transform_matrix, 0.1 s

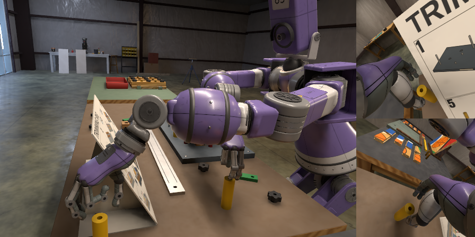R 366 297 125, 0 0 -100, 0 100 0, 53, tips 15 13 124, 24 81 125, 7 81 125, -10 40 66. L 686 480 125, 0 0 -100, -87 -50 0, 53, tips 15 -13 124, 24 -81 125, 6 -81 125, -10 -40 66. Base. Camera 551 912 450, -4 -96 -28, -100 2 6
right matrix: -1.000 0.000 0.001 0.366 0.000 1.000 -0.004 0.297 -0.001 -0.004 -1.000 0.125; gripper: 0.053; thumb: 0.015 0.013 0.124; index: 0.024 0.081 0.125; middle: 0.007 0.081 0.125; ring: -0.010 0.040 0.066
left matrix: 0.498 -0.867 0.001 0.686 -0.867 -0.498 -0.001 0.480 0.001 -0.001 -1.000 0.125; gripper: 0.053; thumb: 0.015 -0.013 0.124; index: 0.024 -0.081 0.125; middle: 0.006 -0.081 0.125; ring: -0.010 -0.040 0.066
base: 0.000 0.000 0.000

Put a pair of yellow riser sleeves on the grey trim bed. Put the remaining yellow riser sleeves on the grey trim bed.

right matrix: -1.000 0.000 0.002 0.366 0.000 1.000 -0.004 0.297 -0.002 -0.004 -1.000 0.117; index: 0.023 0.081 0.125
left matrix: 0.498 -0.867 0.001 0.686 -0.867 -0.498 -0.001 0.480 0.001 -0.001 -1.000 0.117; ring: -0.010 -0.041 0.066
